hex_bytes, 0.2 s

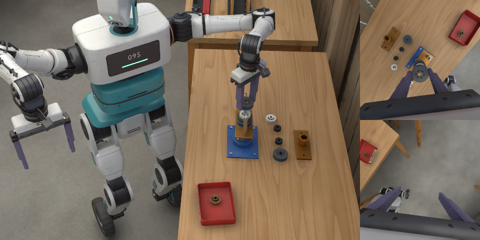R -404 1108 984, 0 100 0, -89 0 -45, 128. L 212 1266 1368, 0 100 0, -76 0 -65, 55. Camera 2301, -2 70 71, 100 2 0

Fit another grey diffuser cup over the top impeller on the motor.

8008018008008008000008028008CD800800800A68
